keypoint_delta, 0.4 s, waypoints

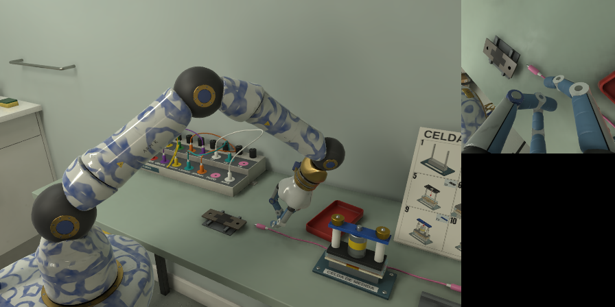R 92 571 840, -43 85 30, 69 53 -49, 24, tips 0 22 119, 17 9 146, -17 9 147. Base. Camera 626, -2 41 91, 100 5 0

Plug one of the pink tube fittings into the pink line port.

R481541518492498495501502495t500500500i501500500m500500500 B500500500
